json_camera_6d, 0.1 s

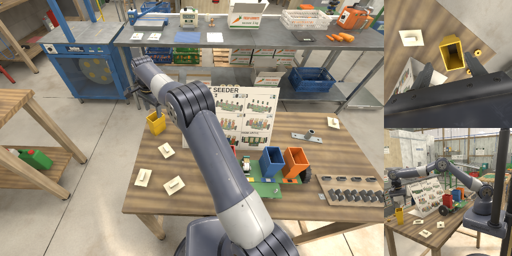R -179 -78 800, 0 66 75, -77 -48 42, 70. Base. Camera 715, 0 -65 -76
{"arm": {"position": [-0.179, -0.078, 0.800], "rotation": [-0.637, 0.582, -0.506, -0.771, -0.479, 0.420], "gripper": 0.070}, "base": [0.000, 0.000, 0.000]}

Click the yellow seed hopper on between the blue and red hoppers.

{"arm": {"position": [-0.178, -0.079, 0.825], "rotation": [-0.682, 0.556, -0.475, -0.732, -0.515, 0.447], "gripper": 0.070}, "base": [0.000, 0.000, 0.000]}
